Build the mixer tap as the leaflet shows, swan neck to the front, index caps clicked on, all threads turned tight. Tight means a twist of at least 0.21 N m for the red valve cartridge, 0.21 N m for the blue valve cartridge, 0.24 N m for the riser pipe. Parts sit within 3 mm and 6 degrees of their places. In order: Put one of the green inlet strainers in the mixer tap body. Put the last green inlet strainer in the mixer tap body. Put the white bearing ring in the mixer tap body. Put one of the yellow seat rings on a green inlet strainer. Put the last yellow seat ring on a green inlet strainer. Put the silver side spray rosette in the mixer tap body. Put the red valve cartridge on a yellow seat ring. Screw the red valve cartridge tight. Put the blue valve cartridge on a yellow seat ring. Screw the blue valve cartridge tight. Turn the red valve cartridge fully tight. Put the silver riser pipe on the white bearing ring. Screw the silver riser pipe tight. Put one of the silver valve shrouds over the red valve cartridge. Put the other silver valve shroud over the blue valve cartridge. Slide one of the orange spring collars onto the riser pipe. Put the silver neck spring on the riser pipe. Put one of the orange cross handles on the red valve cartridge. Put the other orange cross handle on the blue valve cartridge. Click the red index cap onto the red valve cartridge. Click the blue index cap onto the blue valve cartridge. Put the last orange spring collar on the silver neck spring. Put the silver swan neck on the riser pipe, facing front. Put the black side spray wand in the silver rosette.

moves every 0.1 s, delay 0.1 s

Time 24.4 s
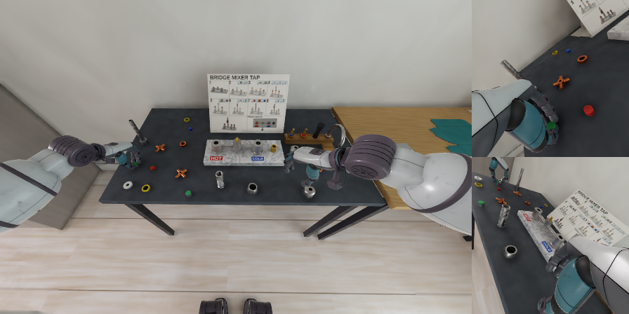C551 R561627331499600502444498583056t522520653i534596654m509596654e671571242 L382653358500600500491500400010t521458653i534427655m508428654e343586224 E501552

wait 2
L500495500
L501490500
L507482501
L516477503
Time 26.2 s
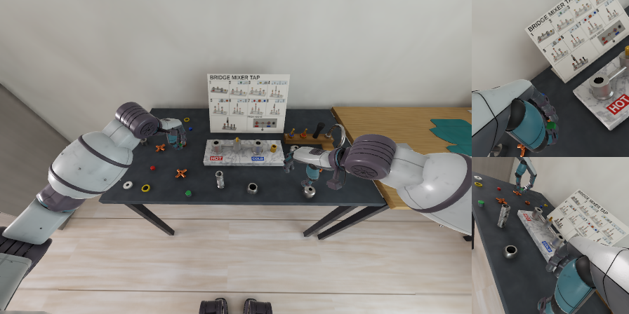C551 R561627331499600501444498583056t522520653i534596654m509596654e671571243 L442631371499600499490499401010t521458653i534427655m508428654e368611259 E501552

L553487511
L553487511
L552488510
L549490510e536504532
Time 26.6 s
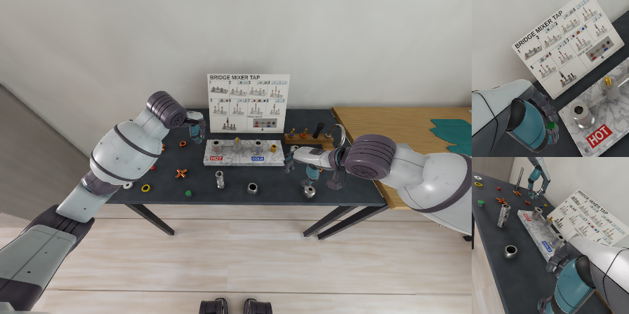C551 R561627331499600501444498583056t522520653i534596654m509596654e671571242 L465625376499600499490499401010t521458653i534427655m508428654e384616275 E501552

L537500508e526504520
R500500500 L524512505e516507507
L511516501
L502513500
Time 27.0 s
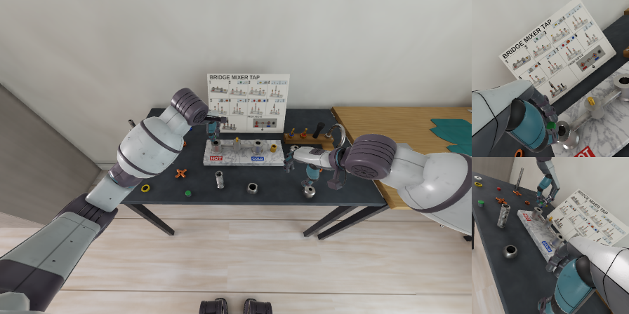C551 R561627331499600501444498583056t522520653i534596654m509596654e671571242 L478627379499600499490499401010t521458653i534427655m508428654e395618284 E501552

L499507500501500499500
L500503500
hold
hold
